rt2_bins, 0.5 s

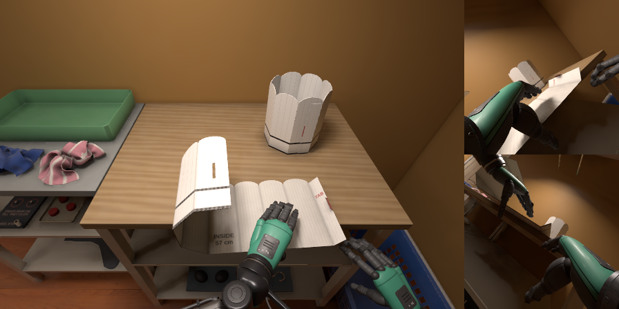R 370 -300 719, 71 39 -59, 52 28 81, 96, tips 15 -12 123, 21 104 125, 4 106 126, -13 107 122, -28 105 102. L 417 -128 803, 57 -33 -75, -65 38 -66, 96, tips 15 12 123, 21 -104 125, 4 -106 126, -13 -107 121, -28 -104 102. Base. Head 0 36. Camera 136 -1 1317, 74 0 -67, 0 -100 0

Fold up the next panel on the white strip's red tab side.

0 129 165 130 128 128 128 0 128 128 128 128 128 128 128 128 128 128 128 128 128 128 128 128 143 101 128 128 128 1 128 128 128 128 128 128 128 128 128 128 128 128 128 128 128 128 128 128 128 128
